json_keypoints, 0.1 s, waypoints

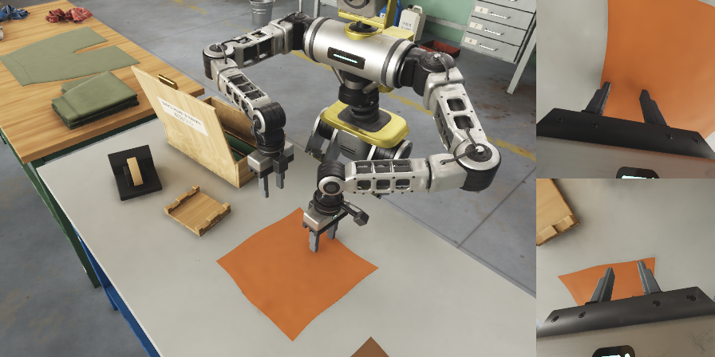R 446 32 98, 0 5 -100, -99 12 1, 41. L 444 199 20, 0 0 -100, 99 -12 0, 52. Base. Camera 1009 524 780, -56 -51 -66, -67 74 0
{"right": {"points": [445.7, 25.2, 218.2, 476.3, 28.0, 98.2, 415.3, 35.3, 98.5]}, "left": {"points": [443.7, 199.0, 140.5, 479.5, 194.5, 20.5, 407.8, 203.0, 20.5]}, "base": [0.0, 0.0, 0.000]}

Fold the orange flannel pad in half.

{"right": {"points": [467.0, 43.9, 204.2, 497.7, 47.1, 84.3, 436.6, 53.8, 84.5]}, "left": {"points": [461.6, 216.5, 157.5, 495.8, 212.1, 37.5, 427.8, 220.1, 37.4]}, "base": [0.0, -0.1, 0.000]}
